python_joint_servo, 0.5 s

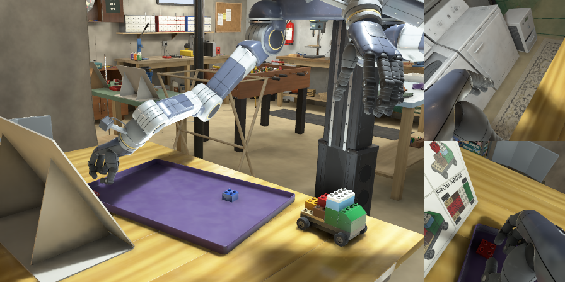R joints -2 54 -42 44 -11 -87 115, 679 -163 1018, 33 0 -94, 20 -98 7, 12, tips 18 28 106, 17 66 108, 7 44 74, -10 41 66, -21 39 60. L joints 82 97 -64 116 69 -108 95, 406 402 1299, 15 -7 -99, -39 -92 1, 96, tips 15 12 123, 21 -106 124, 4 -106 125, -13 -107 122, -28 -104 102. Torso joints 751. Base. Camera 1008 854 1426, -54 -80 -27, -83 56 1
right.servo_j([-0.033, 0.943, -0.740, 0.763, -0.201, -1.513, 2.015])
right.gripper.move(0.012)
right.move_thumb(0.018, 0.028, 0.106)
right.move_index(0.017, 0.066, 0.108)
right.move_middle(0.007, 0.044, 0.074)
right.move_ring(-0.010, 0.041, 0.066)
right.move_little(-0.021, 0.039, 0.060)
left.servo_j([1.429, 1.695, -1.110, 2.018, 1.201, -1.883, 1.666])
left.gripper.move(0.096)
left.move_thumb(0.015, 0.012, 0.123)
left.move_index(0.021, -0.106, 0.124)
left.move_middle(0.004, -0.106, 0.125)
left.move_ring(-0.013, -0.107, 0.122)
left.move_little(-0.028, -0.104, 0.102)
torso.move(0.751)
base.move(0.000, 0.000, 0.000)

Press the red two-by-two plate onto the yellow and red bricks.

right.servo_j([-0.083, 1.023, -0.713, 0.526, -0.204, -1.418, 2.091])
right.gripper.move(0.013)
right.move_middle(0.007, 0.044, 0.075)
right.move_little(-0.021, 0.039, 0.059)
left.servo_j([1.430, 1.695, -1.109, 2.019, 1.202, -1.883, 1.666])
